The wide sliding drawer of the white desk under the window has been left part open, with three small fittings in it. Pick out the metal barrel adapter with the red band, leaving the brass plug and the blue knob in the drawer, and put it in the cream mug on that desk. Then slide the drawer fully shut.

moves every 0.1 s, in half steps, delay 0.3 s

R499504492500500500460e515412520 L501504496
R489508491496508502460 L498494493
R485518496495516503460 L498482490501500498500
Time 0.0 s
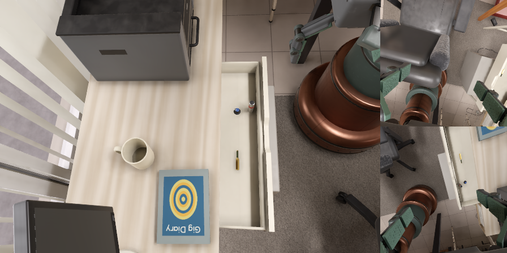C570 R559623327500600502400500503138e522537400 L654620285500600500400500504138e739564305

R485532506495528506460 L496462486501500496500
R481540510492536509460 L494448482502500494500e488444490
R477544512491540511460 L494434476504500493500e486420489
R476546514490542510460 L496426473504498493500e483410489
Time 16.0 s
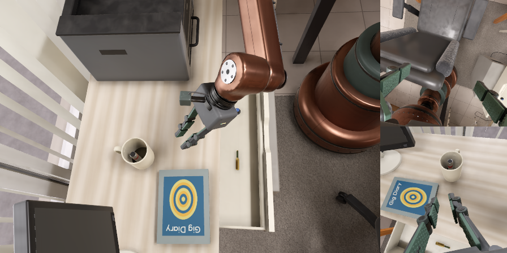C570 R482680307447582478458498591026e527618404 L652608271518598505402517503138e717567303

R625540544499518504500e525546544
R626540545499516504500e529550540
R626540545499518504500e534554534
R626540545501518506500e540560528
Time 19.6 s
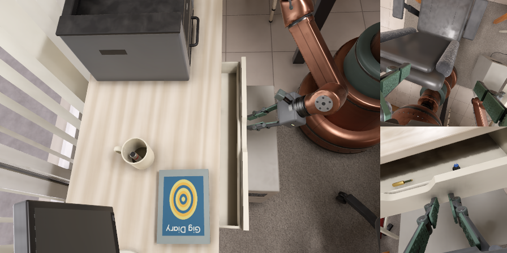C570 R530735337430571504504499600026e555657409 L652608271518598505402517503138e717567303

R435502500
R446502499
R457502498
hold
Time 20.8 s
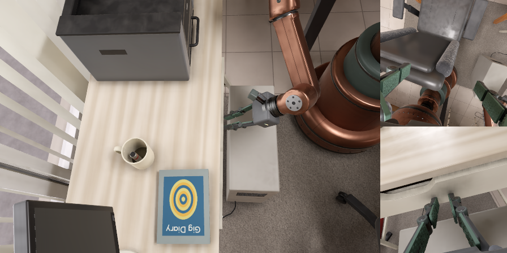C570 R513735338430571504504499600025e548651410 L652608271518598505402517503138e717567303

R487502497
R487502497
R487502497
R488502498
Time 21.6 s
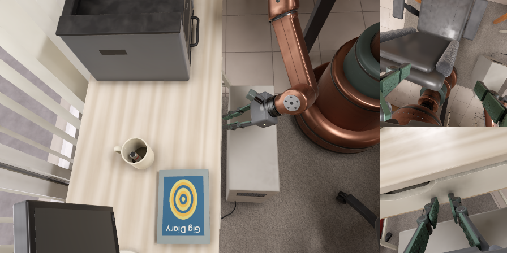C570 R511735338430571504504499600026e548651410 L652608271518598505402517503138e717567303

R487502497
R487502497
R487502497
R486502498
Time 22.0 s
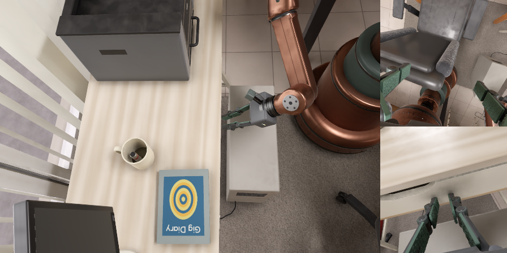C570 R510735338430571504505499600025e548650410 L652608271518598505402517503138e717567303

R484502497
R483502499
R481502497
R500504497500500500500 L497504495
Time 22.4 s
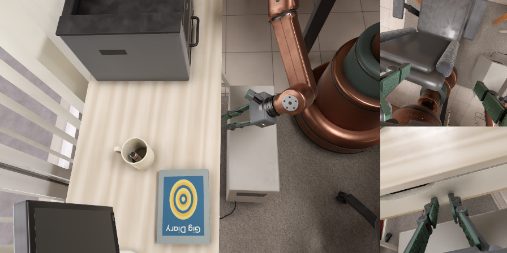C570 R510735338430571504504499600026e548650410 L652608271518598505402517503138e717567303

hold
R500502497500500503500
L499502494
hold
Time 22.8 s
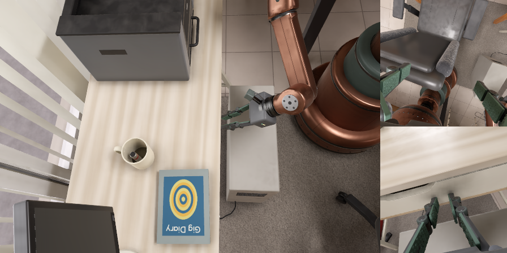C570 R510735338430572504505499600025e548650410 L652608271518598505402517503138e717567303

R500504497500500500500 L498502493
R507504498500500500540
R534500497500500500540
R563494495502500501540 L497502495
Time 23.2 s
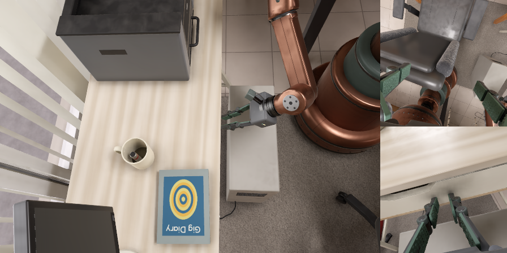C570 R510735338429571504505499600026e548651410 L652608271518598505402518503138e718567302

R588480495502500501538e511508527
R590466494e508506528
R582460495e504502527
R565466497e504500527
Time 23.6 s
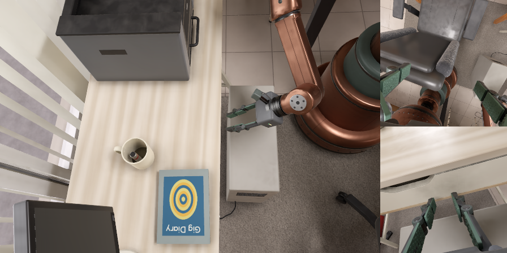C570 R519733337429571504504499600049e550653411 L652608271518598505402518503138e717567302

R538478498
hold
hold
hold
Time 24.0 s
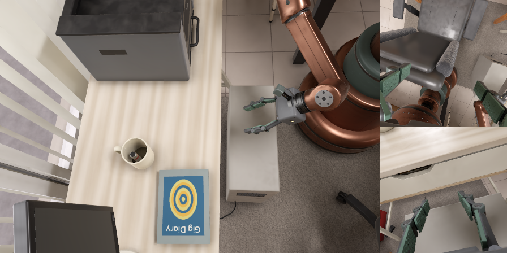C570 R531727337429571503504499600070e552654411 L652608271518598505402518503138e717567302

hold
hold
hold
hold
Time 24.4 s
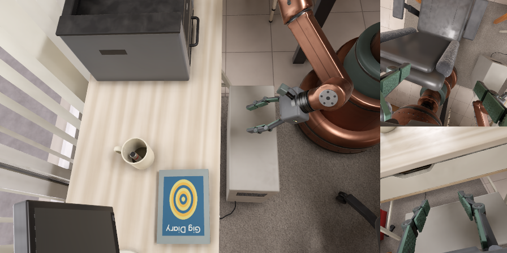C570 R532726337429570504504499600070e552655410 L652608271518598505402518503138e717567302

hold
hold
hold
hold
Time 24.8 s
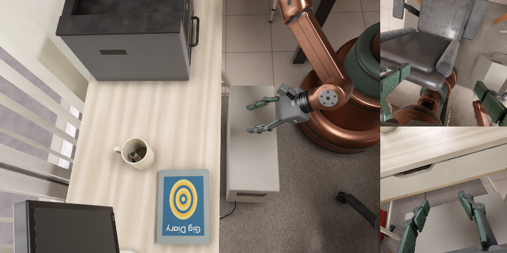C570 R532726337429570504504499600070e552655410 L652608271518598505402518503138e717567302

hold
hold
hold
hold
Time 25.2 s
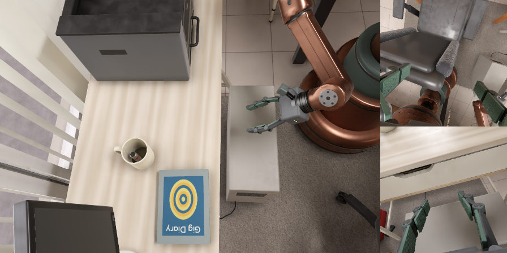C570 R532726337429570504504499600070e552655410 L652608271518598505402518503138e717567302

hold
hold
hold
hold
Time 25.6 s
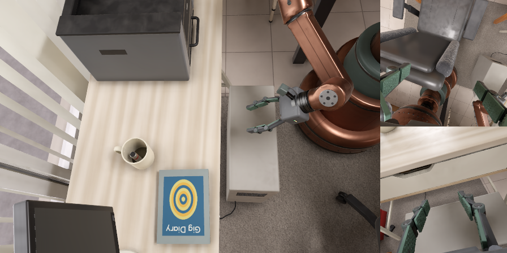C570 R532726337429570504504499600070e552655410 L652608271518598505402518503138e717567302

done
